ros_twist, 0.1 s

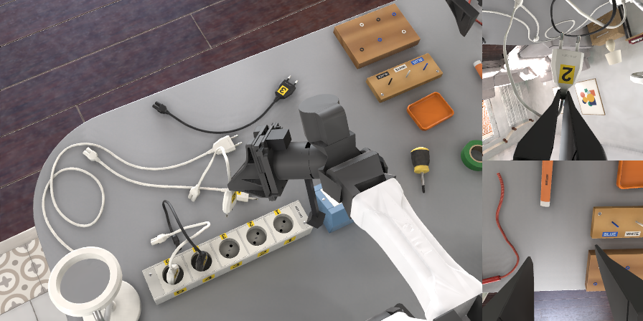R 397 -293 122, 1 3 -100, 4 100 3, 75. L 406 345 201, 68 59 -44, -41 80 43, 8. Camera 142 584 1082, 30 -28 -91, -63 -77 3

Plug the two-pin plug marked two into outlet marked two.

right_twist: {linear: {x: 0.000, y: 0.000, z: 0.000}, angular: {x: 0.00, y: 0.00, z: 0.00}}
right_gripper: {position: 0.075}
left_twist: {linear: {x: -0.156, y: -0.041, z: -0.117}, angular: {x: -0.52, y: -0.76, z: 0.24}}
left_gripper: {position: 0.000}
